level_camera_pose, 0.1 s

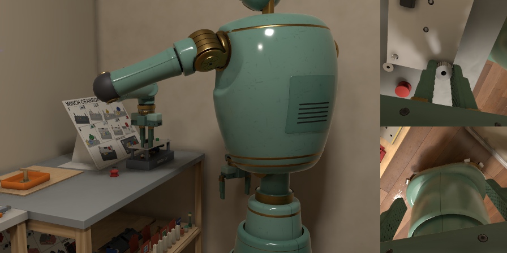R 181 519 1565, 0 100 0, 88 0 48, 110. L -166 301 1503, 0 100 0, 92 0 -39, 21. Base. Camera 1202, 0 15 99, 100 0 0
R545630641500600500588500548110 L459575626500600500592500461021 B500500500

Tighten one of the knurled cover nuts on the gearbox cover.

L459575626500600500576500435034
